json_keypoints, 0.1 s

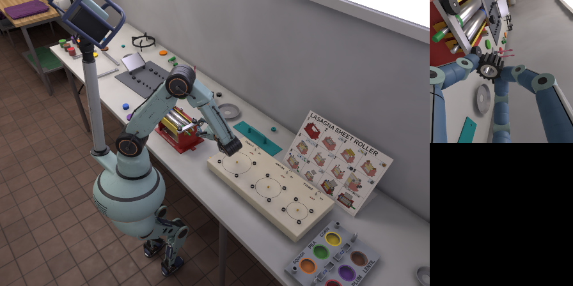R 299 -104 216, 26 95 -18, 71 -6 70, 19, tips 0 -38 149, 6 4 146, -7 4 146. Base. Camera -540 -1013 1250, 51 51 -69, 70 -71 0
{"arm": {"points": [267.1, -217.4, 237.3, 284.5, -102.4, 201.8, 312.5, -104.9, 229.4], "thumb": [0.0, -38.1, 148.9], "index": [6.4, 3.6, 145.6], "middle": [-6.7, 3.9, 145.6]}, "base": [0.0, 0.0, 0.000]}

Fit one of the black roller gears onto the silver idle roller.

{"arm": {"points": [267.9, -209.7, 205.2, 290.6, -95.1, 175.1, 307.9, -96.6, 192.1], "thumb": [0.0, -32.0, 147.5], "index": [1.3, -2.8, 141.6], "middle": [-3.6, 2.0, 143.8]}, "base": [-0.1, 0.0, 0.000]}
